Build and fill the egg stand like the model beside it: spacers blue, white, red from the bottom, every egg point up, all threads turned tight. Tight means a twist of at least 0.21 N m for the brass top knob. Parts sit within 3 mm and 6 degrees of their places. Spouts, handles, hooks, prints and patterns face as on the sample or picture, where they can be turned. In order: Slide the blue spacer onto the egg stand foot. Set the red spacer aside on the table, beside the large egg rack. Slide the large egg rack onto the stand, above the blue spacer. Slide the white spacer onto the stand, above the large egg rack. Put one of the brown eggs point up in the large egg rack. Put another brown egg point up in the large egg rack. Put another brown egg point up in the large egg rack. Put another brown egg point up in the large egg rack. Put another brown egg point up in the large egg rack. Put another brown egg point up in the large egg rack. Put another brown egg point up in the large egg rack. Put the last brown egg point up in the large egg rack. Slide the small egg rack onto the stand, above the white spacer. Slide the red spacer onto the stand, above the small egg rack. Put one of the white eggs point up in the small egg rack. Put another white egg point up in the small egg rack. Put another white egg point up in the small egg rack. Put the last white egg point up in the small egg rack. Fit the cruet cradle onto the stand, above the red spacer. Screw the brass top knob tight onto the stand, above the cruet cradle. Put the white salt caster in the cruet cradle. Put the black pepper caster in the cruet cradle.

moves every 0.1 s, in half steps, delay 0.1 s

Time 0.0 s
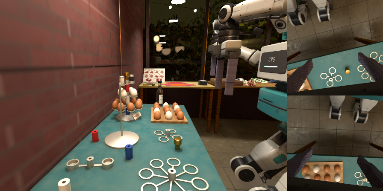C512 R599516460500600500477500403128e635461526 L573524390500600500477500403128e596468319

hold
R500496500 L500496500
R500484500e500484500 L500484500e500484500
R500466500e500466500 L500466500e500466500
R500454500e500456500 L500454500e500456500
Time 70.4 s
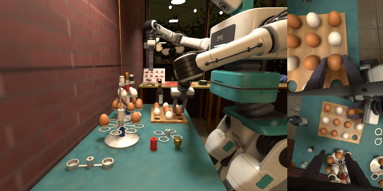C512 R511509495500600500499500400056e565455545 L554573479498591542600500503043e536502379

L474432449
L462440430
L453452421e486460413
L451462417e494464410
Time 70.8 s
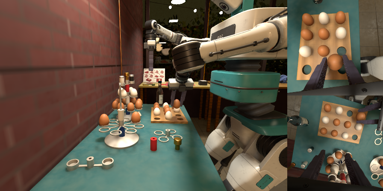C512 R511509494500600500499500400056e565455545 L547559467498590543600500504043e531494367

L448468415e502470407
L444472416
L442476416
L440478416
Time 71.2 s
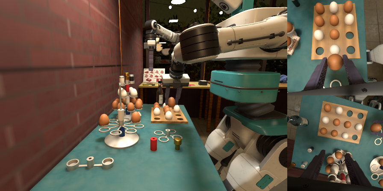C512 R511509494500600500499500400056e565455545 L535552448498590543600500504043e532487347

L440482416
L436484417
L433488419498498500500
L431490421
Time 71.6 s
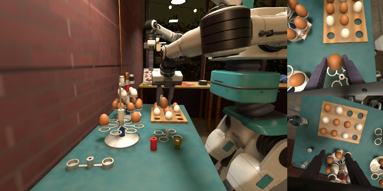C512 R511509494500600500499500400056e565455545 L521548429498590543600500504043e538484329

L429490421500498500500
L427492424500496500500
L426496428
L422498430498496500500
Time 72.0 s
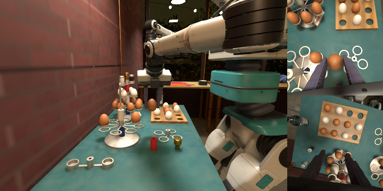C512 R511509494500600500499500400056e565455545 L505546412498591542600500507043e543483319

L416500435500494500500
L413504439500492502500e496498504
L408508448498492502500e488496517
L405510458498490502500
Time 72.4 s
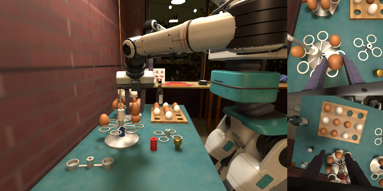C512 R511509494500600500499500400056e565455545 L486547398496590542599499511043e544483317

L400518473500486500500
L400524489500484502500
L412534508498482502500
L428538522498482502500
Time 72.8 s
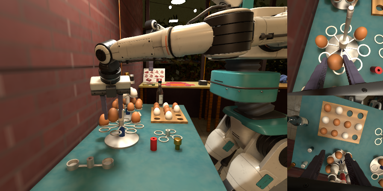C512 R511509494500600500499500400056e565455545 L465551393492590542598499521043e538485328

L456536521498488502500
L481528512498492502500
L496516502
L500504502
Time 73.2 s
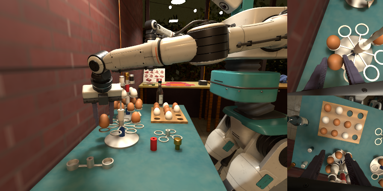C512 R511509494500600500499500400056e565455545 L457559396488591540596500529043e534488340

hold
hold
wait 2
L500506500
L500514498
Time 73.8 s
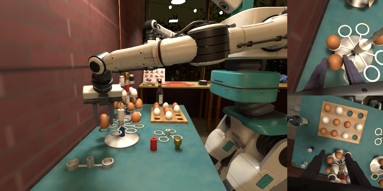C512 R511509494500600500499500400056e565455545 L457559396488591540596500529043e534488340

L500520498
L500518500
L500510500
hold
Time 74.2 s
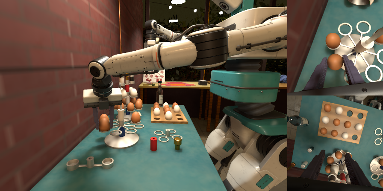C512 R511509494500600500499500400056e565455545 L457562396488591540596500529043e534490341

L500500500
hold
L500500500500500500516
hold
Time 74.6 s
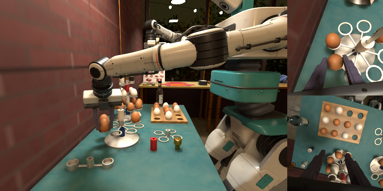C512 R511509494500600500499500400056e565455545 L457563396488591540596500529043e534490341

hold
hold
hold
hold
L500488500
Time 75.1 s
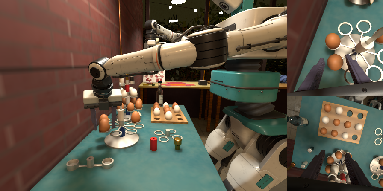C512 R511509495500600500499500400056e565455545 L457563396488591540596500529059e534490341

L500472500
L502450498
L509436495
L531428491498500500500
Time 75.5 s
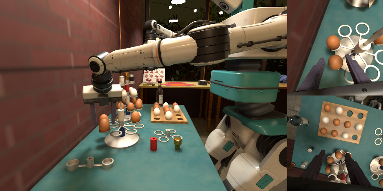C512 R511509495500600500499500400056e565455545 L457557396488591540596500529059e534487339

L559430485496500498500
L584452495496498496500
L598480511496500496500
L600500531496502496500
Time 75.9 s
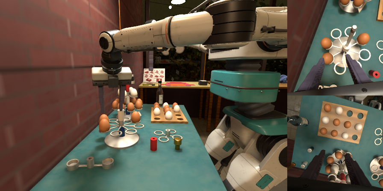C512 R511509494500600500499500400056e565455545 L469543394488592538595501530059e539480326

L596512548e514494478
L589518561498504498500e503492494
L582520569e493502511
L577522574500506498500e488510519
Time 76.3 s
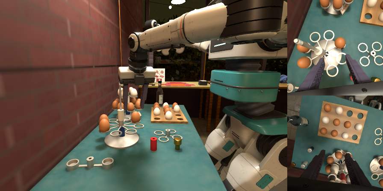C512 R511509494500600500499500400056e565455545 L490544404489593535596501529059e542478320

L571522579502506498500e480508534
L568526583502506498500
L562522586502508500500
L560522588502508500500
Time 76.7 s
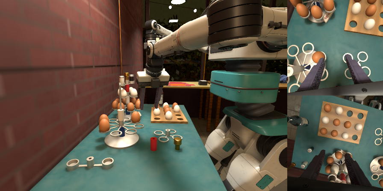C512 R511509495500600500499500400056e565455545 L506549421491593536597500525059e538480327

L558524588502508500500
L554524591502508500500
L551520593502508500500
L549520593504508502500
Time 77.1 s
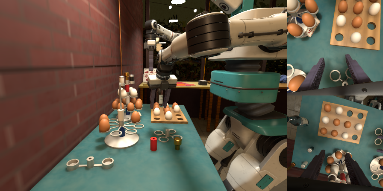C512 R511509494500600500499500400056e564455545 L518554441493593537598500519059e533484341

L549522593504508502500
L545522596504510500500
L543520596504510500500e500512591
L538518590504510502500e505510584
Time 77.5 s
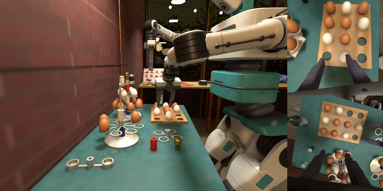C512 R511509494500600500499500400056e564455545 L529559462496592540599500512059e530489360

L533514581504510502500e510514571
L523510558504508500500e509514549
L514506533502508500500e507508527
L506502513
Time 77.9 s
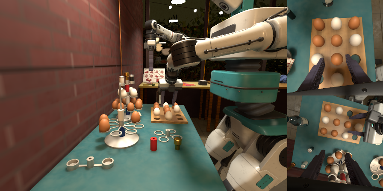C512 R511509495500600500499500400056e564455545 L536563479498591542600500505059e532491376

L500500504
hold
hold
L500512500
